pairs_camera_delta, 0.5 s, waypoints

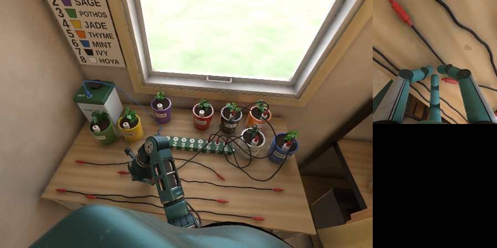R -163 230 757, 0 62 78, 96 -22 17, 11, tips 0 -13 152, 13 8 152, -12 7 153. Base. Head 41 52. Camera 764, 0 -62 -78

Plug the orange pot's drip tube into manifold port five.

position x=+1 y=+4 z=+10 rotation rx=+0.1 ry=-0.1 rz=+0.0 grip=-11 thumb thumb_x=+0 thumb_y=+8 thumb_z=+0 index index_x=-7 index_y=-5 index_z=+0 middle middle_x=+8 middle_y=-5 middle_z=-1 | base forward=+0 left=+0 turn_left=+0.0
